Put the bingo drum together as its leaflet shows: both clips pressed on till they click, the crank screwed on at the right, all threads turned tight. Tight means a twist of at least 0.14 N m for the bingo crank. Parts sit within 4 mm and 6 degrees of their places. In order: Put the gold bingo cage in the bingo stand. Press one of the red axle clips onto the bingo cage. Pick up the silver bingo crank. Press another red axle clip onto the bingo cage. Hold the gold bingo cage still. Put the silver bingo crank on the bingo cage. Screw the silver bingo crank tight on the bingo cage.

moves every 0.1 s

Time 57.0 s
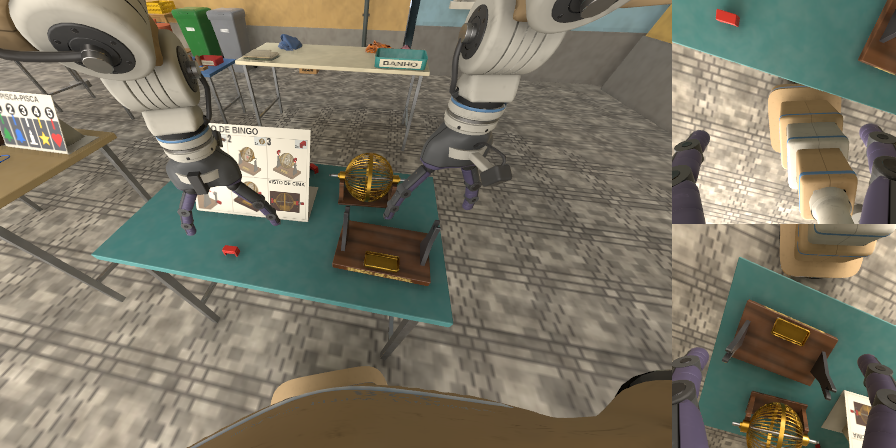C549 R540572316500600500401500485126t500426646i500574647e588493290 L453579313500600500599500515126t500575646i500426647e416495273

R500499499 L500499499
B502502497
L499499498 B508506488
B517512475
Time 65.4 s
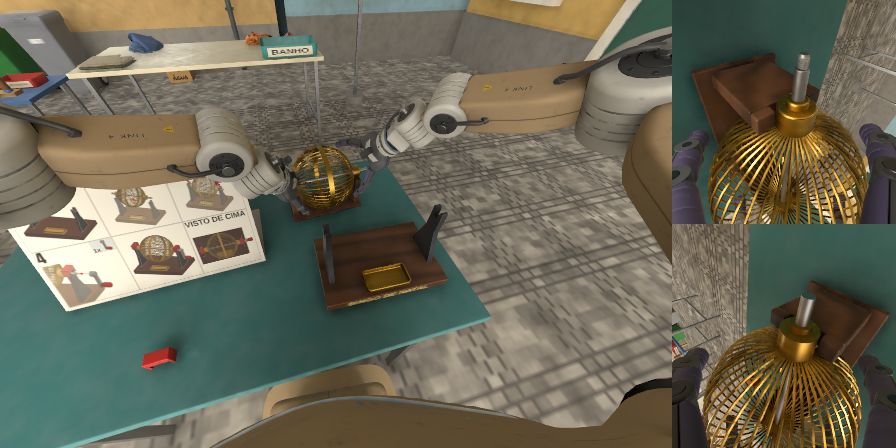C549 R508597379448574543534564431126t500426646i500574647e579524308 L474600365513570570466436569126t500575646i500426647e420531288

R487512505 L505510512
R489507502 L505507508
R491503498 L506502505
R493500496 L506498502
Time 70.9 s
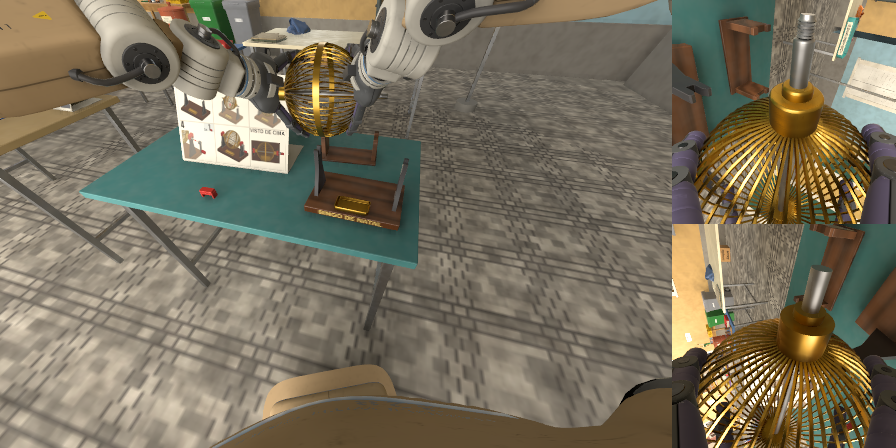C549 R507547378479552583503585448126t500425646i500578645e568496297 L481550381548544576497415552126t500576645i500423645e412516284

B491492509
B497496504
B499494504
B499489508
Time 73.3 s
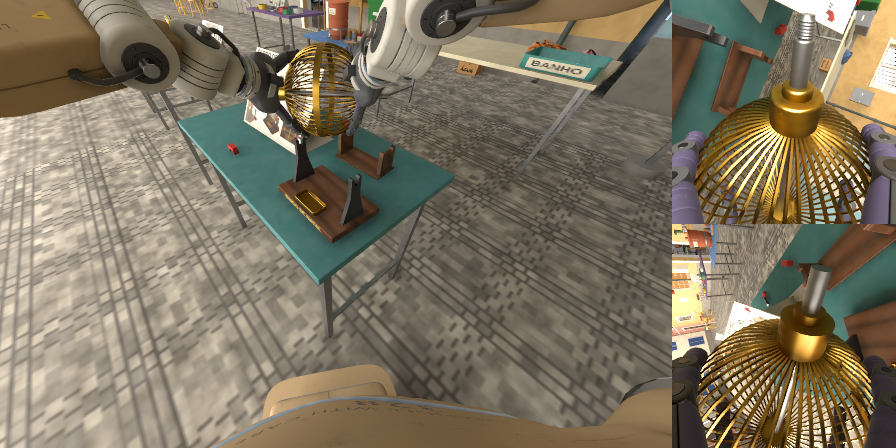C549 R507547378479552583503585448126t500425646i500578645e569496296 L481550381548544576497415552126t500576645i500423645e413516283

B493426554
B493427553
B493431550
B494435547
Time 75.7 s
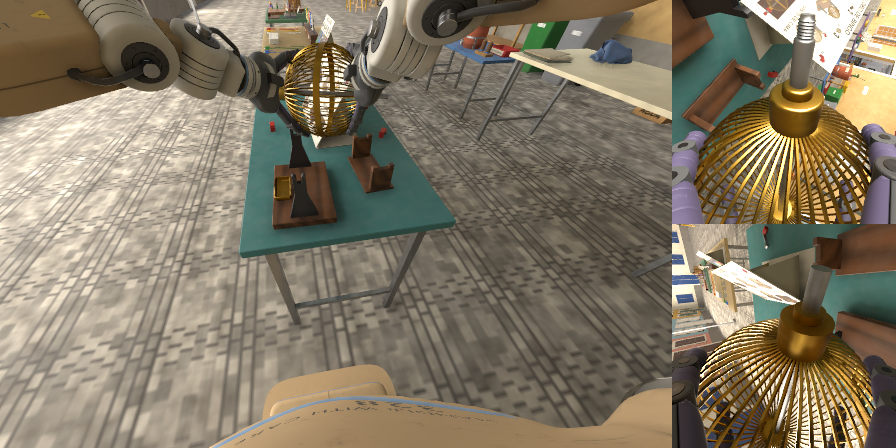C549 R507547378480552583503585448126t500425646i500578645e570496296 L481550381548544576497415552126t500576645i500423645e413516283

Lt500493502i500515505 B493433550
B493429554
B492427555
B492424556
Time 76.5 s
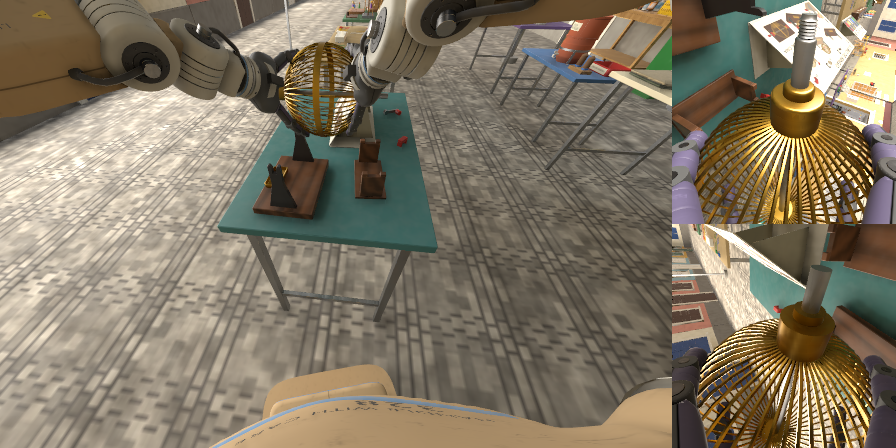C549 R507547378479551583503585448126t500425646i500578645e569496296 L481550381548545575497415552126t500576645i500424646e413516283

B493442543
B494447540
B495456533
B495463528
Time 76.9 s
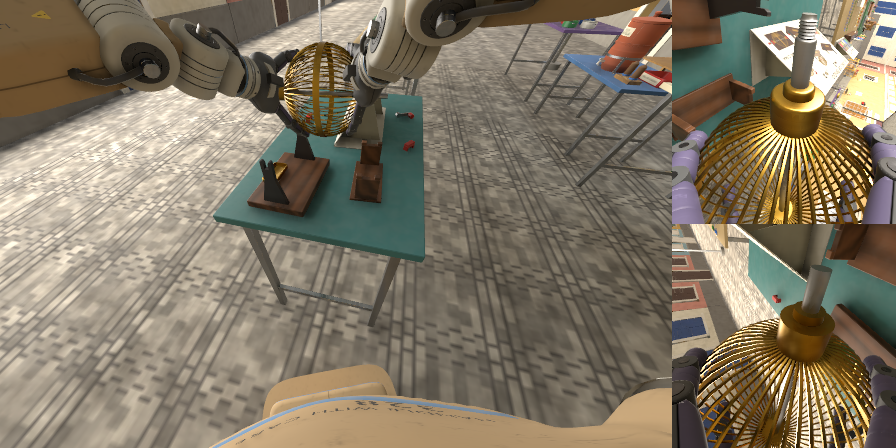C549 R507547378479551583503585448126t500425646i500578645e568496296 L481550381548545575497415552126t500576645i500424646e412516283

B496472521
B497482514
B499490507
B500495504
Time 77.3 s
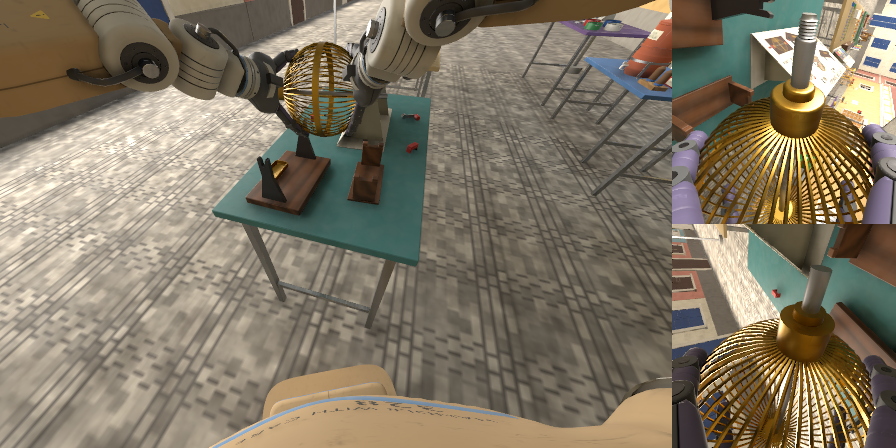C549 R507547378479551583503585448126t500425646i500578645e568496296 L481550381548545575497415552126t500576645i500424646e412516283

B499494505
B498488509
Lt500493503i500513504 B497481514
B496475518
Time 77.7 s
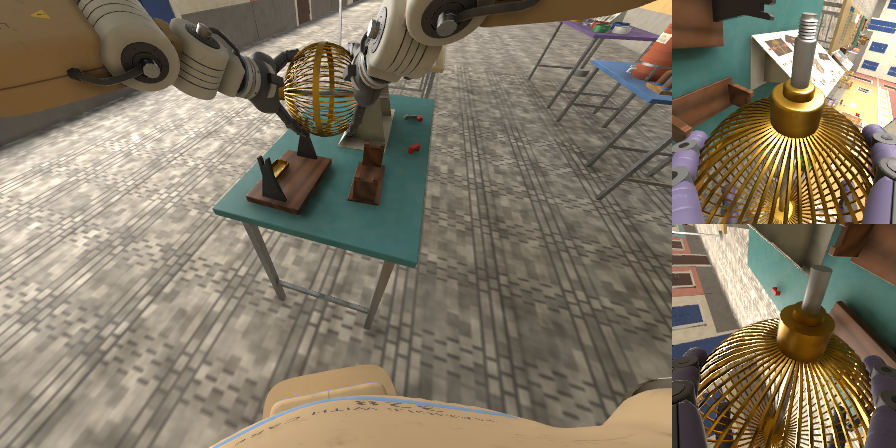C549 R507547377480551583503585448126t500425646i500578645e570496296 L481550381548544575497415552126t500576645i500424646e413515283

B495468523
B495463527
B495457532
B494452535
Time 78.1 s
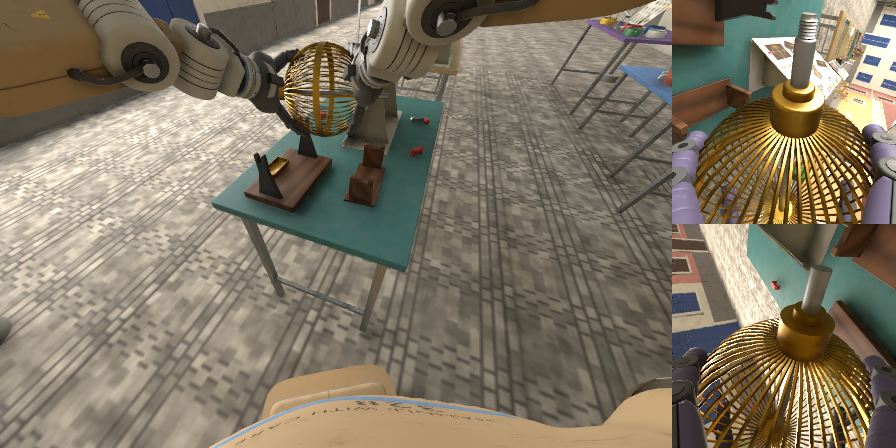C549 R507547378480552583503585448126t500425646i500578645e569496296 L481550381548544576497415552126t500576645i500424645e413516283

B493447538
B493443542
B493437546
B492435547
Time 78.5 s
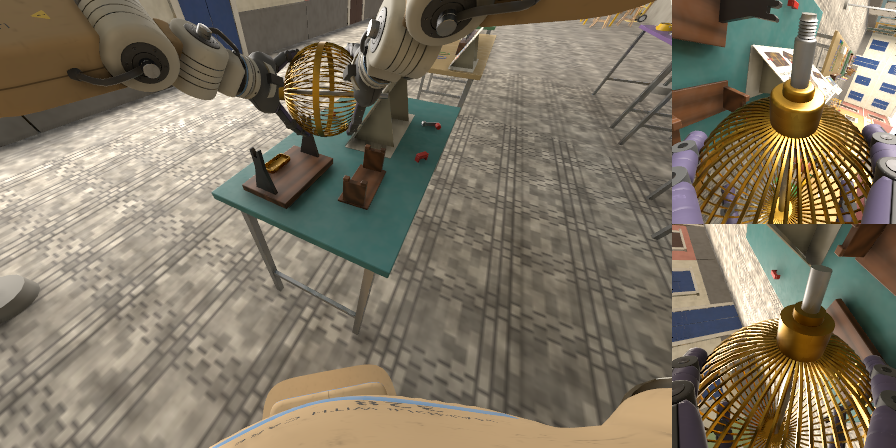C549 R507547378480551583503585448126t500425646i500578645e569496296 L481550381548544576497415552126t500576645i500424645e413516283

B492431550
B492427553
B492425554
B491425554
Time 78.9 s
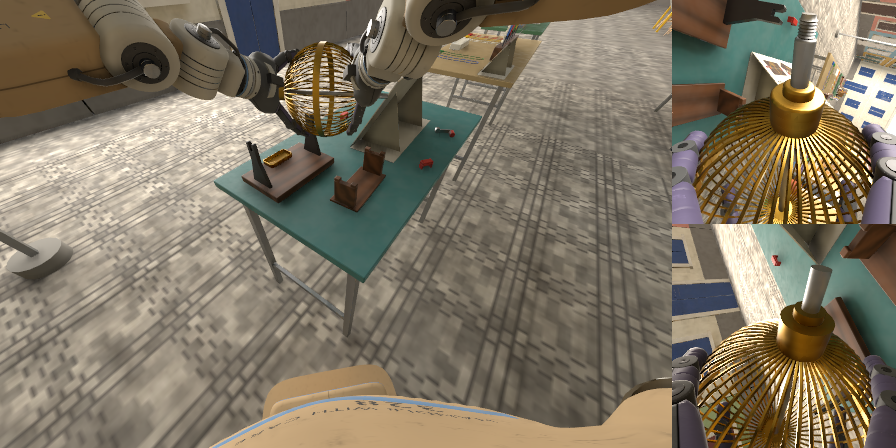C549 R507547378479552583503585448126t500425646i500578645e569496296 L481550381548544576497415552126t500576645i500424645e413516283

B491423556
B492423556
B492422556
B491423556
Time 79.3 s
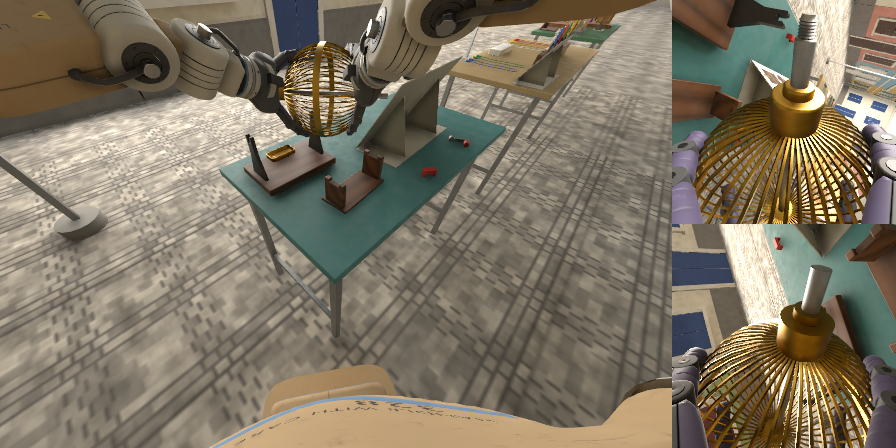C549 R507547378479552583503585448126t500425646i500578645e569496296 L481550381548544576497415552126t500576645i500424645e413516283

B491422557
B492426554
B492427553
B492430551
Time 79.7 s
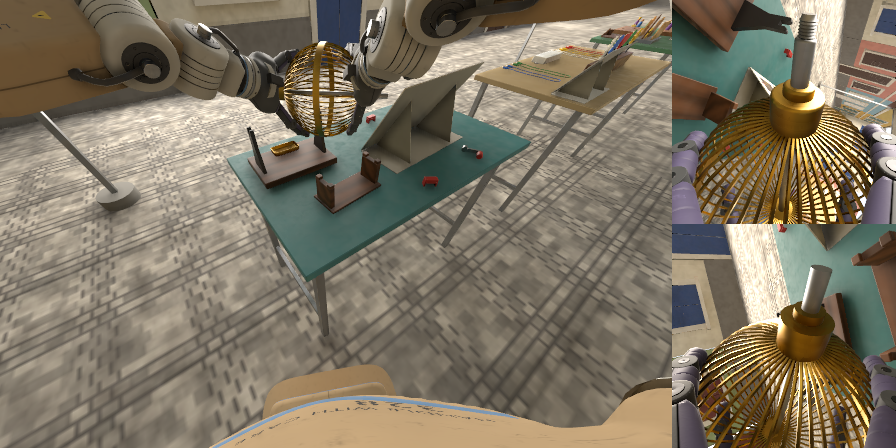C549 R507547378479552583503585448126t500425646i500578645e569496296 L481550381548544576497415552126t500576645i500424645e413516283

B492432550
B492435547
B493438544
B493443541
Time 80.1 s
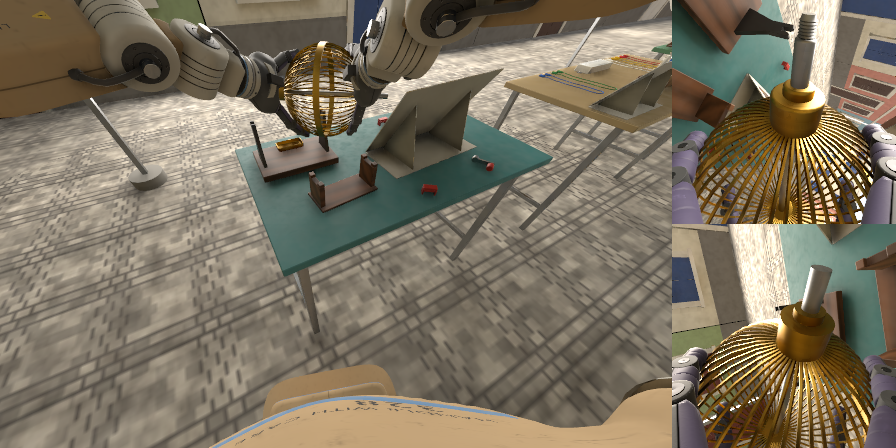C549 R507547378479552583503585448126t500425646i500578645e568496296 L481550381548544576497415552126t500576645i500424645e413516283

B493448538
B494452535
B495459530
B495464527
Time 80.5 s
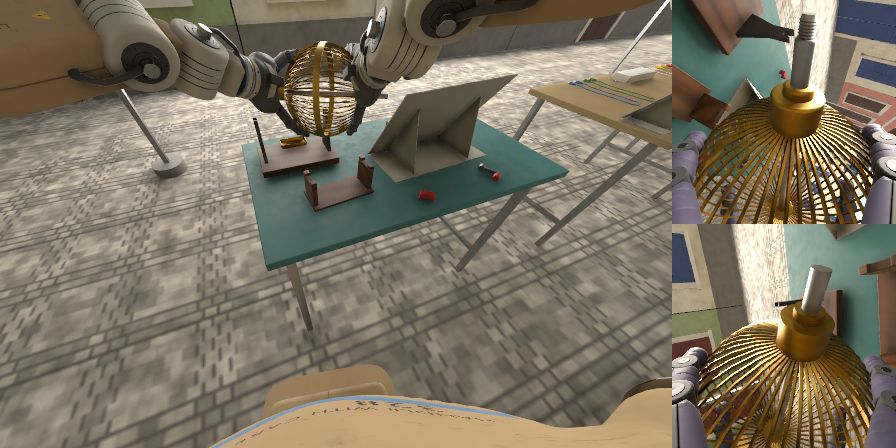C549 R507547378479552583503585448126t500425646i500578645e568496296 L481550381548544576497415552126t500576645i500424645e412516283

B495469523
B497475518
B498481513
B498488508
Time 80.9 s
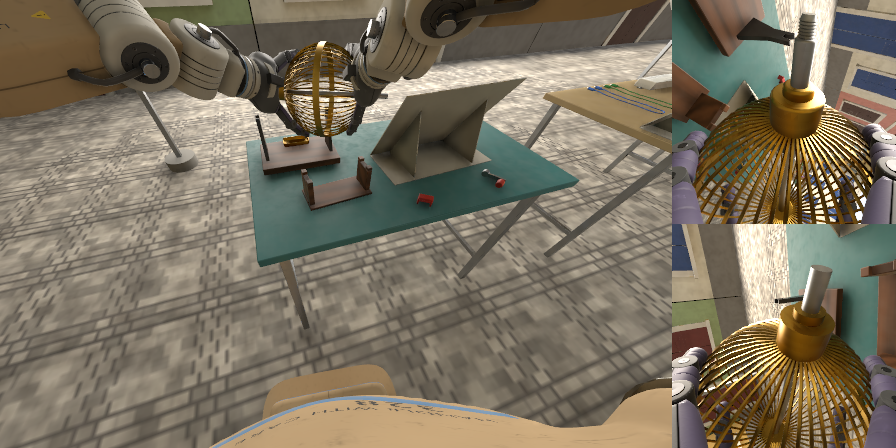C549 R507547378479551583503585448126t500425646i500578645e568496296 L481550381548544576497415552126t500576645i500424645e412516283

B499494504
hold
hold
hold
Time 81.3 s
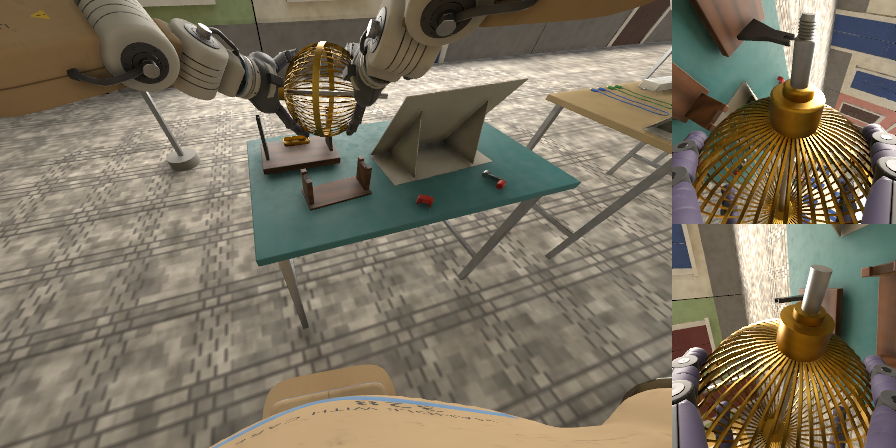C549 R507547378479552583503585448126t500425646i500578645e569496296 L481550381548544576497415552126t500576645i500424645e413516283

hold
R501498498500500500500 L500498498500500500500
B502497503
B506490509
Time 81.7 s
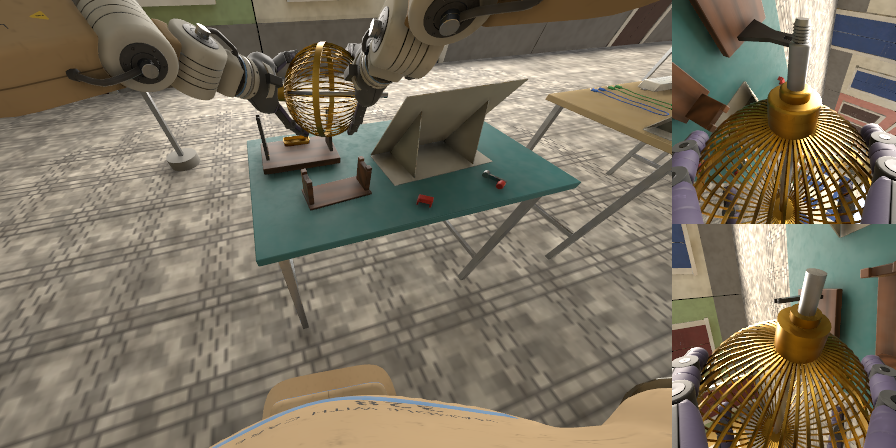C549 R507547377479552583503585448126t500426646i500576645e570496296 L481550381548544575497415552126t500575646i500425646e413516283

R499499500 B512482516
B518474523
B524466531
B529459538
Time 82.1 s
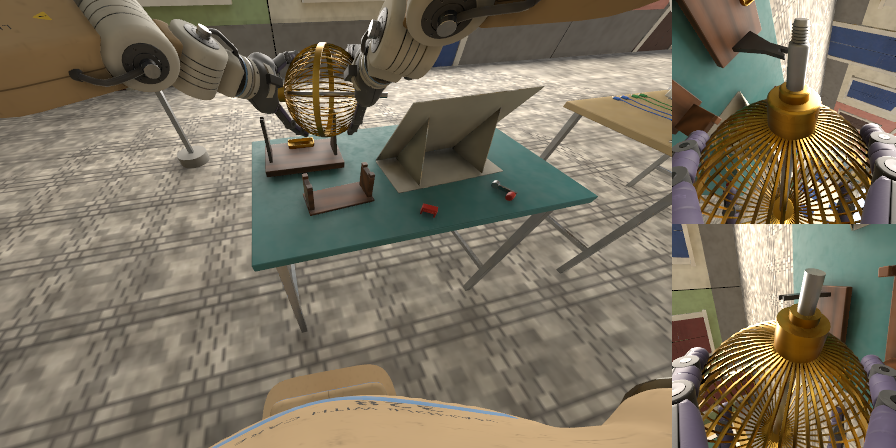C549 R507547378480552583503585448126t500426646i500576645e570496297 L481550381548545576497415552126t500575646i500425646e413516284

B534454543
B538448548
B540445551
B542442553
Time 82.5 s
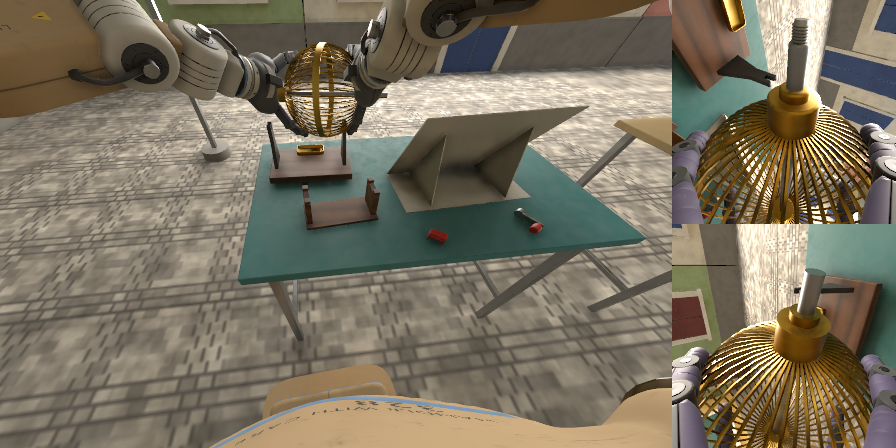C549 R507547378480552583503585448126t500426646i500576645e569496296 L480550381548545575497415552126t500575646i500425646e413516283

B544440555
B543441554
B542443553
B541445551
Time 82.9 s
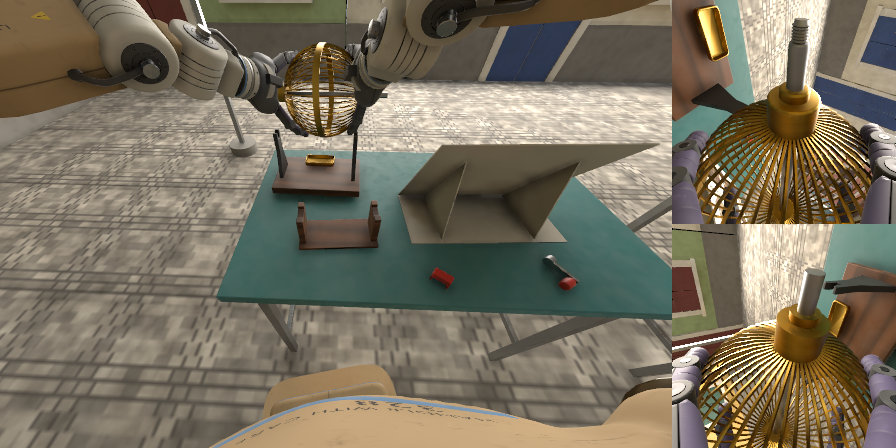C549 R507547378480552583503585448126t500426646i500576645e569496296 L480550381548545576497415552126t500575646i500425646e412516283

B537449547
B534453543
B530458539
B525465532
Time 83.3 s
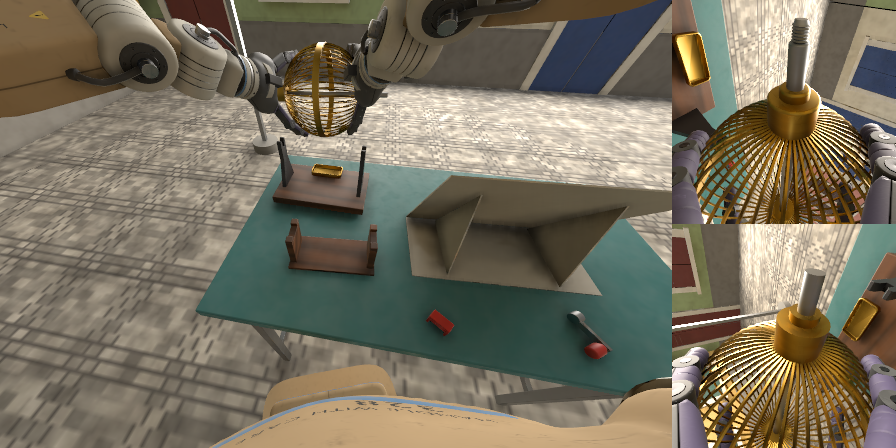C549 R507547377479552583503585448126t500426646i500576645e569496295 L480550381548545576497415552126t500575646i500425646e412516282

B519473525
B513481517
B507489510
hold
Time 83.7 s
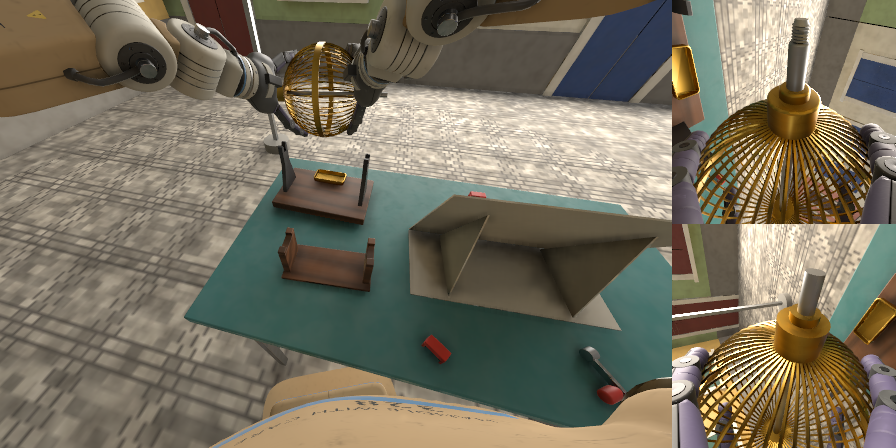C549 R507547377479552583503585448126t500426646i500576645e568496295 L480550380548545576497415552126t500575646i500425646e412515282

hold
hold
hold
hold
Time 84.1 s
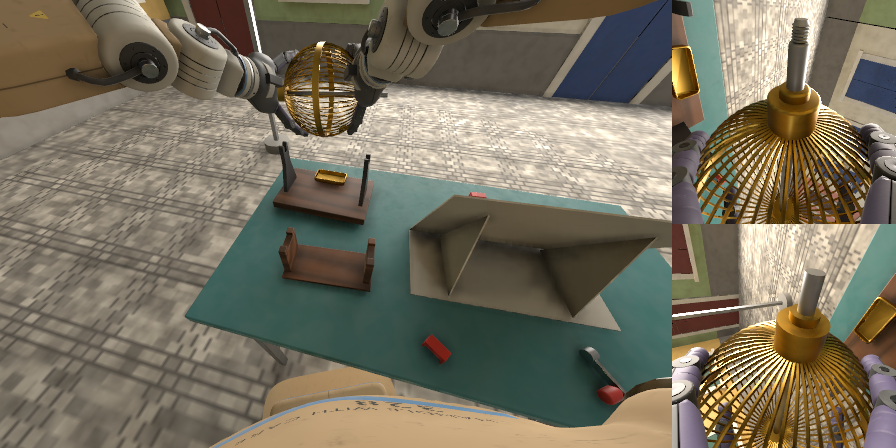C549 R507547378480552583503585448126t500426646i500576645e569496296 L480550381548545576497415552126t500575646i500425646e413516283

L503498498
hold
hold
R497503498 L503502498500501500500
R496509499500501501500 L504508498500502500500
